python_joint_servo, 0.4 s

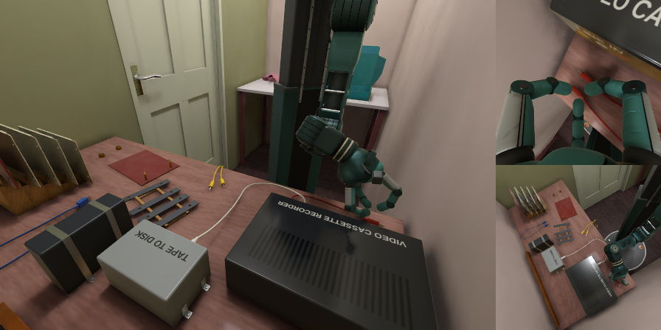R joints 45 -1 117 71 -95 111, 417 -87 64, 42 29 -86, -61 -62 -50, 23, tips 0 -20 137, 17 10 136, -17 10 136. Torso joints 651. Base. Camera 716 -497 438, -82 25 -52, 29 96 1
arm.servo_j([0.786, -0.018, 2.044, 1.233, -1.662, 1.938])
arm.gripper.move(0.023)
arm.move_thumb(0.000, -0.020, 0.137)
arm.move_index(0.017, 0.010, 0.136)
arm.move_middle(-0.017, 0.010, 0.136)
torso.move(0.651)
base.move(0.000, 0.000, 0.000)

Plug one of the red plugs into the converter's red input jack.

arm.servo_j([0.787, 0.023, 1.907, 1.224, -1.655, 1.917])
arm.move_index(0.018, 0.010, 0.136)
